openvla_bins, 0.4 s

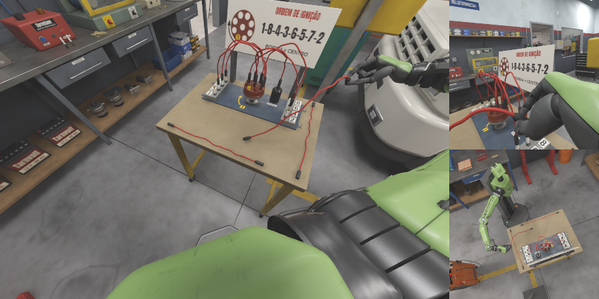R 454 -251 537, -71 24 66, -10 -96 25, 2, tips 16 36 124, 17 61 125, 7 45 63, -10 43 56. Base. Head -18 56. Camera 599, 0 -56 -83

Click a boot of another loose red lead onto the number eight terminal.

129 130 125 129 128 128 0 128 128 128 128 128 128 128 128 128 128 128 128 151 128 128 128 128
